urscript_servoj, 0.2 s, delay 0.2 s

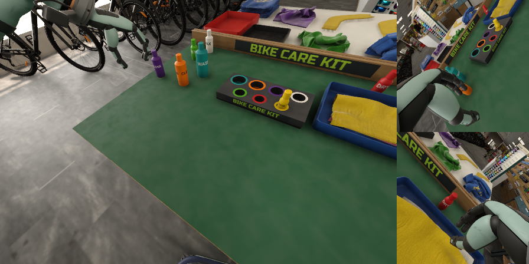R joints 119 92 -91 93 -124 78 -149, 651 -414 107, 0 0 -100, 93 -37 0, 18, tips 13 24 104, 18 55 105, 3 55 105. L joints 98 85 -46 94 131 -90 23, 606 275 177, 0 0 -100, -76 65 0, 43, tips 12 -12 105, 18 -67 105, 3 -67 105. Torso joints 81. Base. Camera 273 21 357, 58 20 -79, 21 -97 -9
servoj([2.0745, 1.6051, -1.5796, 1.6151, -2.1601, 1.3581, -2.5923]) # right
rq_move(199) # right
set_thumb([0.013, 0.024, 0.104]) # right
set_index([0.018, 0.055, 0.105]) # right
set_middle([0.003, 0.055, 0.105]) # right
servoj([1.7053, 1.4795, -0.8098, 1.6379, 2.2802, -1.5770, 0.4073]) # left
rq_move(120) # left
set_thumb([0.012, -0.012, 0.105]) # left
set_index([0.018, -0.067, 0.105]) # left
set_middle([0.003, -0.067, 0.105]) # left
set_torso([0.081])
set_base([0.000, 0.000, 0.0000])

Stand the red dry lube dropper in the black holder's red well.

servoj([2.0743, 1.5824, -1.5796, 1.5866, -2.1620, 1.3626, -2.5921]) # right
rq_move(189) # right
set_thumb([0.013, 0.022, 0.104]) # right
set_index([0.018, 0.057, 0.105]) # right
set_middle([0.003, 0.057, 0.105]) # right
rq_move(119) # left
set_base([0.000, 0.000, 0.0005])
